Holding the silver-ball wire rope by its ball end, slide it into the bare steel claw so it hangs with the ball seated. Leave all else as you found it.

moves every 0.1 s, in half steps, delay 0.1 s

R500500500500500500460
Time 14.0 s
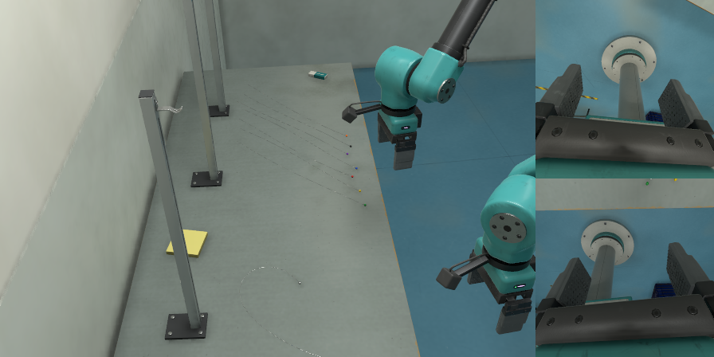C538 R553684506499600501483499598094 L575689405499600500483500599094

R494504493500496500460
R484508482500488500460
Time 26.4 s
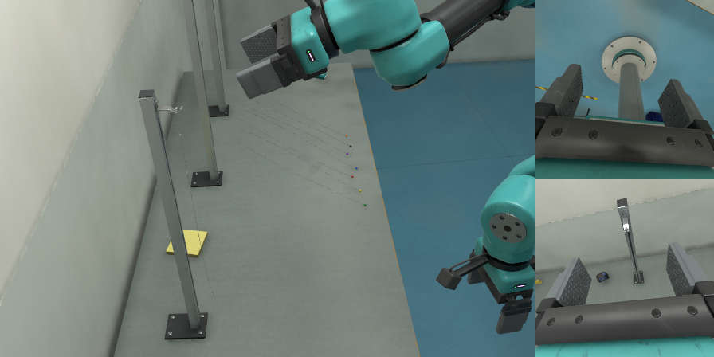C538 R482590432407538501501500600094 L575689405499600500483500599094

hold
hold
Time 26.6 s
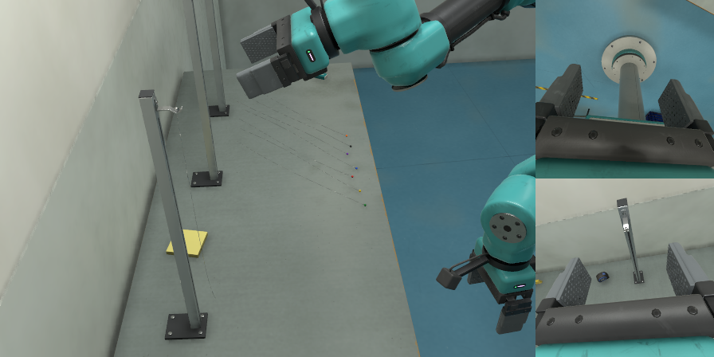C538 R482590432407538501501500600094 L575689405499600500483500599094

hold
hold
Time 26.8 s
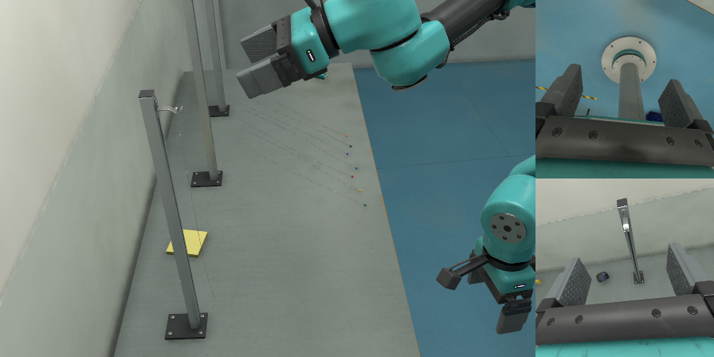C538 R482589432407538501501500600094 L575689405499600500483500599094

done
